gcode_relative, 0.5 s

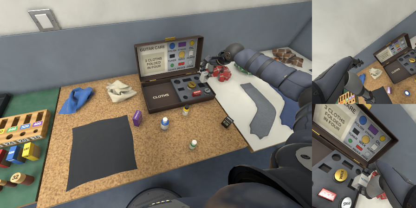R 614 -475 118, -1 0 -100, 100 -6 -1, 29, tips 14 24 124, 23 68 125, 6 69 125, -10 43 56, -22 41 51. L 500 -96 558, 0 0 -100, -100 0 0, 96, tips 15 12 123, 21 -106 124, 4 -106 125, -13 -107 122, -28 -104 102. Base. Head -18 52. Camera 122 -23 625, 59 -19 -79, -31 -95 0

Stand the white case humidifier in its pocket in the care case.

T1 G91 G1 X-0.4 Y0.2 Z-26.1 A0.0 B0.0 C0.0 S14.3
